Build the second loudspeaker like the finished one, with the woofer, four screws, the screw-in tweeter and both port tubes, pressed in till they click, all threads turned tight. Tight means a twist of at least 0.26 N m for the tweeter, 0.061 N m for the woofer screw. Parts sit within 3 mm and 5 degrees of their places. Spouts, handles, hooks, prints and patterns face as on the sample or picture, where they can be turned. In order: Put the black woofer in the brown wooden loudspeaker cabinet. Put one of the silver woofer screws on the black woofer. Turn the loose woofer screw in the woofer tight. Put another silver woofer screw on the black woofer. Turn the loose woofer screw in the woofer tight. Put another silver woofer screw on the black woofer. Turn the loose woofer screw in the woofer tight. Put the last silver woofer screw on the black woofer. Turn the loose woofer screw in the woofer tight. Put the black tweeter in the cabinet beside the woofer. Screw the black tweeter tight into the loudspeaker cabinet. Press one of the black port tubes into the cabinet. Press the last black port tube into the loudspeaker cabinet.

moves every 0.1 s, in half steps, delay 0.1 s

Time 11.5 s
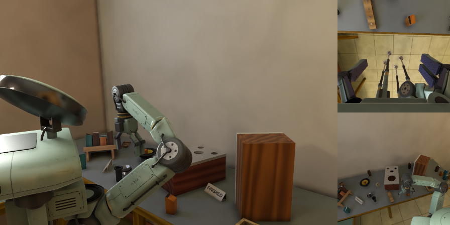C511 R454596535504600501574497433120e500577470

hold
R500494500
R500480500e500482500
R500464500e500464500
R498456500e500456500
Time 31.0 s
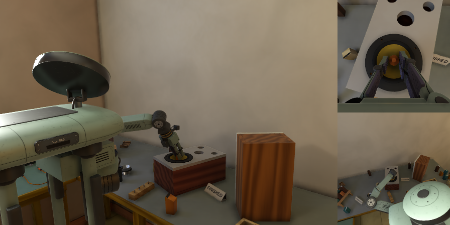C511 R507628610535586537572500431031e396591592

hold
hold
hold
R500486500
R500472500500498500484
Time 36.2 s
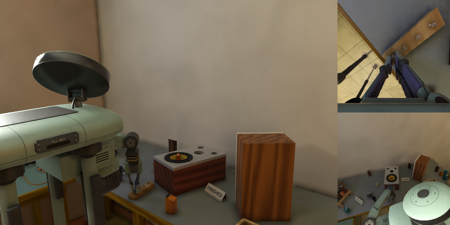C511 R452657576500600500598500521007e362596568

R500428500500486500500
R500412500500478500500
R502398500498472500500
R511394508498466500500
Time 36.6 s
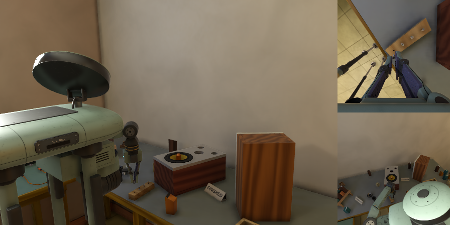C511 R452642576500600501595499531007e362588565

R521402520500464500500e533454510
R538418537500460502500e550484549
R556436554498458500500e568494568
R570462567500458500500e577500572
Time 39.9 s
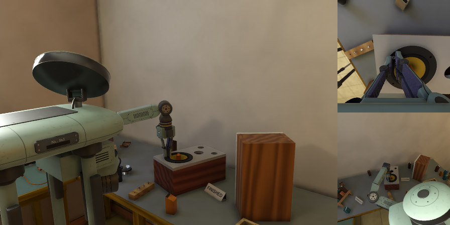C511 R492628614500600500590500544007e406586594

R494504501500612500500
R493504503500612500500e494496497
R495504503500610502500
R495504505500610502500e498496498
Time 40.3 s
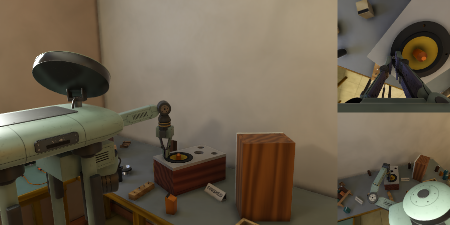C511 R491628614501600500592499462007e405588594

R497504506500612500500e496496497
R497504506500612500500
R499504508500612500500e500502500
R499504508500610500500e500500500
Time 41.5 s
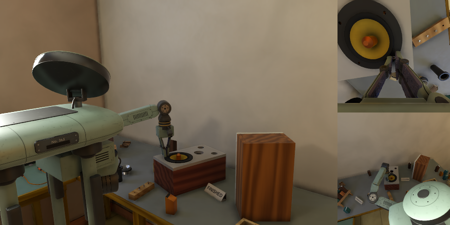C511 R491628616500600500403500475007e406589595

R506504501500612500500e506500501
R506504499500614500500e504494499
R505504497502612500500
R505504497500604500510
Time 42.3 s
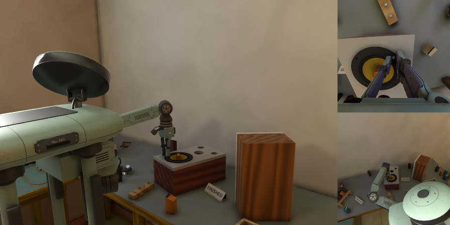C511 R492628616500600500454500589013e408591596

R500500502500452500500
R497498504500410500500
R495498505500390500500
R495498505500384500500e491462484
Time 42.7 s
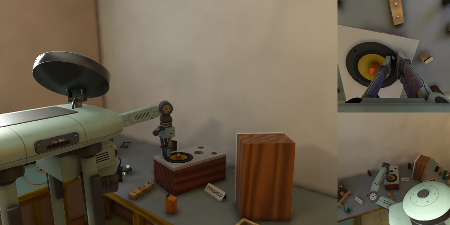C511 R492628616500600500427500568014e407589595

R494498501500386500500
R494498499500384500500
R494500499500388500500
R494500499500386500500e491492494
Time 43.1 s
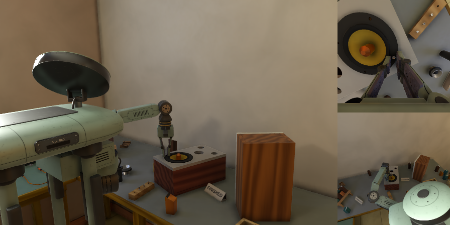C511 R491628617500600500401500487014e406581592

R494500497500384500500e492498497
R497502495500386500500e494506501
R497500493502386500500
R497500493502386500500e496502499
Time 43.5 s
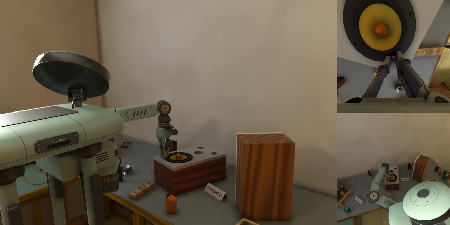C511 R490628616500600500445499417014e404580591

R499498494500384500500
R501502494498384498500e498506502
R501500494500386500500e498504502
R503500494500384500500e501510504
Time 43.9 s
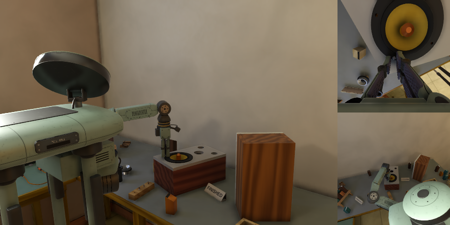C511 R490628615500600500528500404014e404579590

R505498495500388500500e504500501
R505500497500388500500e504502503
R506500499500386500500e504496501
R506502499500386500500e506504503
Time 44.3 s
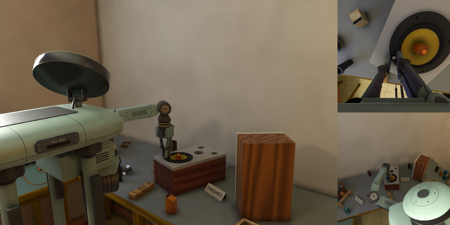C511 R490628614500600500591500459014e404580591

R506500499500384500500
R508500501500386500500e506500501
R506498503500388500500e506500503
R505502505500384500500e505506505
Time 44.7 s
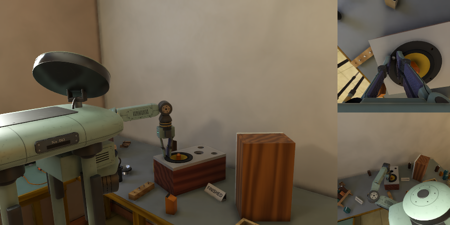C511 R492628614500600500591500542014e405579591

R503500505500384500500e504498501
R503500505500394500487
R501500504500434500500
R500500502500478500500
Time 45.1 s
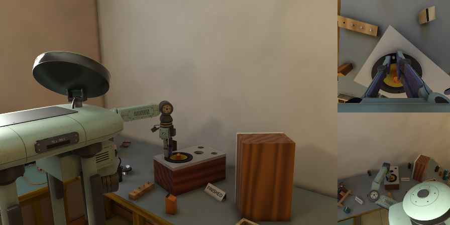C511 R493628615500600500528500596013e406578591

hold
hold
hold
hold
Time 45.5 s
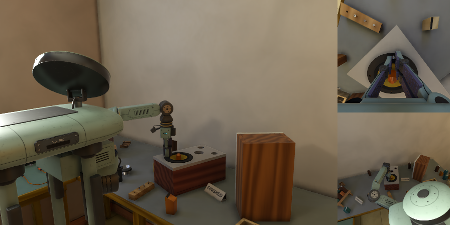C511 R493628615500600500518500598008e407577590

hold
hold
hold
R498500498500548500500
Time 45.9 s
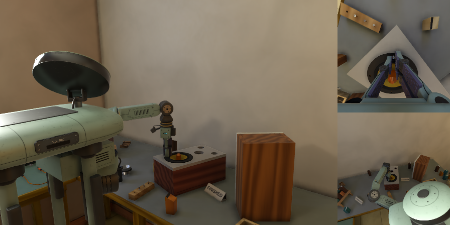C511 R493628615500600500518500598007e407577590

R499500496500596500500
R497500495500614500500
R496500497500614498500e495540515
R494500499500616500500
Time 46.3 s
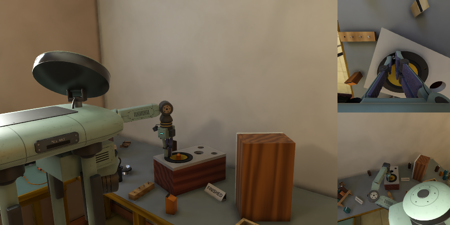C511 R492628614500600500567500574007e406581592

R494500499500612500500
R494500501500612500500e495514503
R493500503500616500500e496508501
R495500503500614500500e498508502
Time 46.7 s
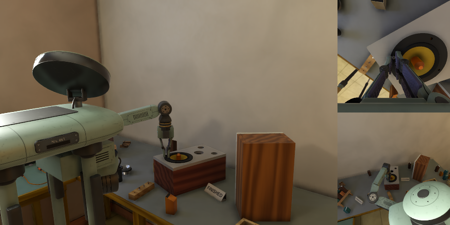C511 R491628613500600500600500496007e405588594

R495500505500616500500e496496497
R497500506500612500500
R497500506500614500500e496496497
R499500508500614500500e496496497
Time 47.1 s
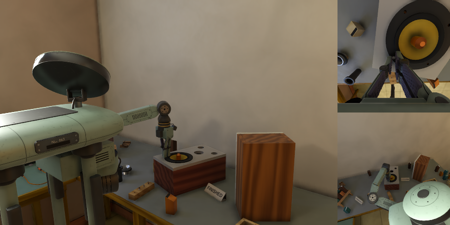C511 R490628614500600500562500422007e405589595

R499500508500616500500e498494498
R501500508500616500500e500498500
R503500507500614500500e503510505
R503500507500614500500e504498501
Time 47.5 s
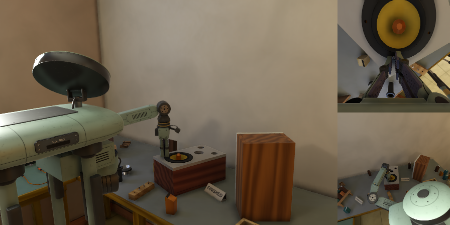C511 R490628615500600500481500402007e405588594

R505500505500614500500
R505500505500614500500e504500501
R506500503500614500500e504494499
R506500501500612500500
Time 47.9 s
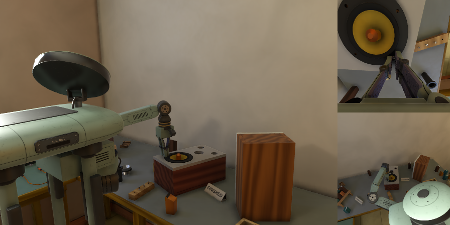C511 R490628616500600500413499451007e406589595

R506500501500614500500e504498501
R506500499500614500500e502494498
R506500499500612500500
R505500497500612500500e504504503
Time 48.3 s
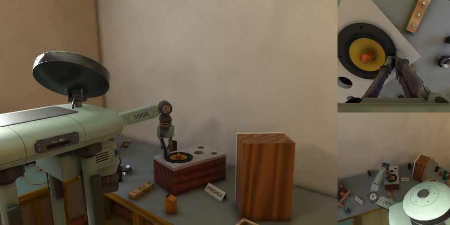C511 R492628616500600500406500535007e407588595

R505500497500606500510e500492498
R502500498500566500506
hold
hold
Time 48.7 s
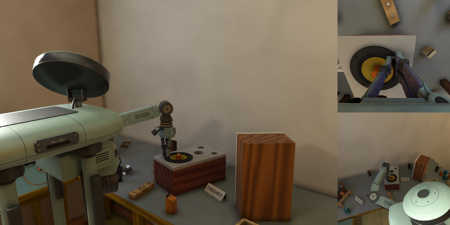C511 R493628616500600500451500587011e408589595

R500498500500492500500
R498500502500452500500
R495500503500408500500
R495500503500390500500
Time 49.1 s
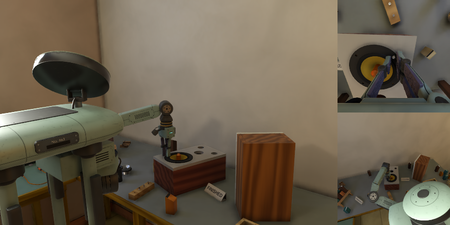C511 R493628616500600500439500579013e407588595

R495498503500386498500
R494500501500386498500e491462482
R494500499500386500500e492468485
R494500499500384500500e495492495
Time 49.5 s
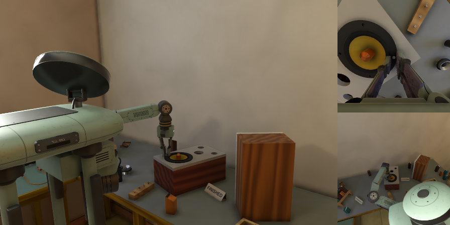C511 R491628617500600500400500508013e406581592

R494500499500384500500e494500497
R494500497500386500500e494504499
R495500495500386500500e494500499
R497500493500386500500e496504501
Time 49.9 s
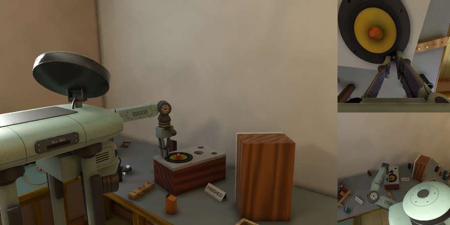C511 R490628616500600500430500429013e405580591

R499500494500388500500
R501500494500386500500e496498497
R501498494500386500500e498504502
R501500494500386500500e499508504
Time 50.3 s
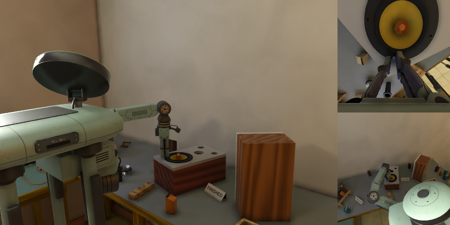C511 R490628615500600500509500400013e404579591

R503500494500386500500e500500500
R505500495500386500500e502502500
R505500497500388500500e502500500
R506500499500386500500e504502503
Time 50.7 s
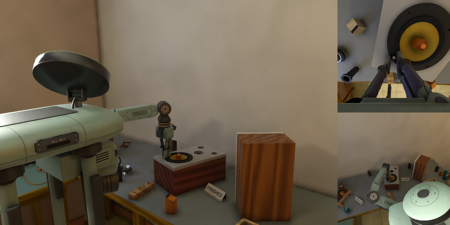C511 R490628614500600500581500442013e404580591

R506500499500388500500e504498501
R506500499500386500500e506502503
R506500501500384500500
R508500503500386500500e506500501
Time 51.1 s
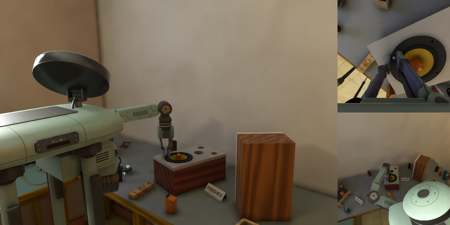C511 R492628613500600500597500524013e405580591

R505500505500384500500e506498501
R503502507500386500500e503486494
R501498506502392500487e502496498
R502500502500434500500
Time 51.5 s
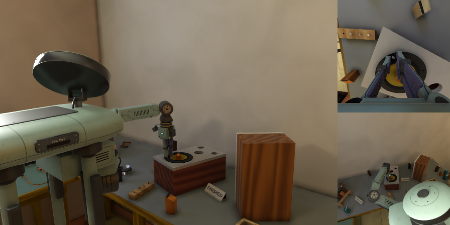C511 R493628614500600500544500590013e406578591

R502500500500478500500
hold
R500500502
hold
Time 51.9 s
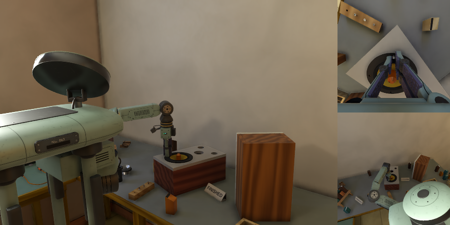C511 R493628615500600500516500599008e407578591

hold
hold
hold
hold
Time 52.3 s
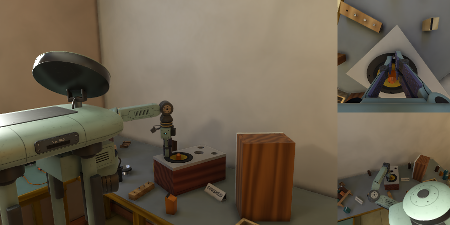C511 R493628615500600500516500599007e407578591

R498500498500548500500
R497500495500596500500
R497500495500616500500e497540516
R494500497500614500500
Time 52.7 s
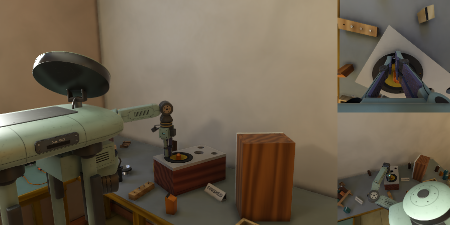C511 R493628614500600500549500587007e406581592

R494500499500612500500
R494500499500612500500
R494500501500614500500e496506501
R493500503500616500500
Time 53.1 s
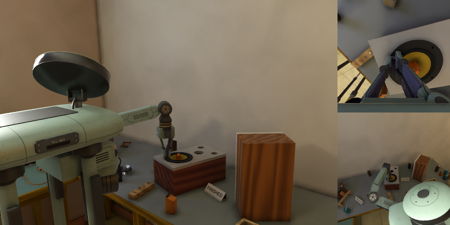C511 R492628613500600500598500519007e406589595

R495500503500614500500e495490495
R495500505500612500500
R495500505500614500500e496496497
R497500508500614500500e498496498
